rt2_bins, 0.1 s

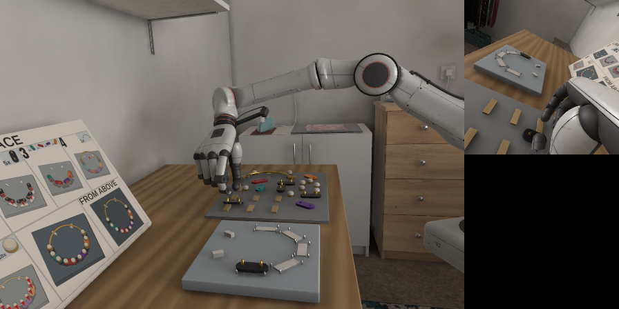R 674 -216 40, -8 19 -98, 53 84 12, 13, tips 24 42 155, 24 91 157, 9 61 105, -14 57 94, -31 55 85. Base. Camera 812 626 334, -17 -96 -22, -98 18 -6

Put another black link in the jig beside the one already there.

0 127 127 127 133 130 124 230 128 128 128 128 128 128 128 128 128 128 128 128 128 128 128 128 128 128
